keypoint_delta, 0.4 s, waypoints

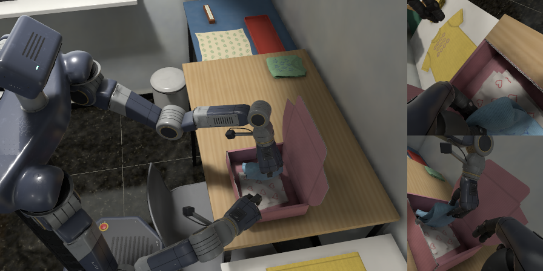R 110 968 486, 27 91 30, 62 -40 68, 82, tips 15 -2 124, 24 95 126, 6 95 126, -10 40 66, -21 39 60. L 199 1028 687, 18 93 31, -16 -28 95, 0, tips 17 -37 125, 25 -51 126, 6 -49 125, -11 -43 56, -22 -42 51. Base. Camera 1996, -1 78 63, 100 1 0

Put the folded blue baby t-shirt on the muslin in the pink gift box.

R500500500503498503497502497t501501501i500500500m500500500r500500500l500500500 L503519478502498503502499504t504456475i492524488m497519487r500500500l500500500 B500500500
